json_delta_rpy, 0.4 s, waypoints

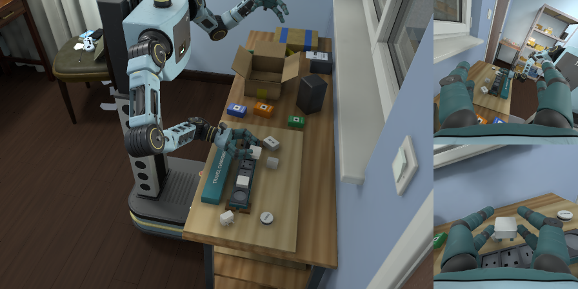R 423 -235 154, 98 -10 -14, -13 -96 -23, 36, tips 19 -26 131, 19 26 131, -19 27 131, -19 -27 131. L 408 251 458, 12 -99 -7, -94 -13 33, 112, tips 19 66 131, 19 -66 131, -19 -66 131, -19 66 131. Base. Camera 500 -1156 1045, -16 71 -69, 98 22 0

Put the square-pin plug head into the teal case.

{"right": {"position": {"x": -25.1, "y": 17.4, "z": 4.7}, "rotation": {"roll": -13.1, "pitch": 1.3, "yaw": 6.6}, "grip": 0.33, "thumb": {"thumb_x": 0.0, "thumb_y": -0.5, "thumb_z": 0.1}, "index": {"index_x": 0.0, "index_y": 0.9, "index_z": 0.4}, "middle": {"middle_x": 0.0, "middle_y": -10.2, "middle_z": -2.1}, "ring": {"ring_x": 0.0, "ring_y": 10.1, "ring_z": -2.1}}, "left": {"position": {"x": 0.0, "y": -0.1, "z": 0.0}}, "base": {"forward": -0.3, "left": -0.5, "turn_left": 0.0}}
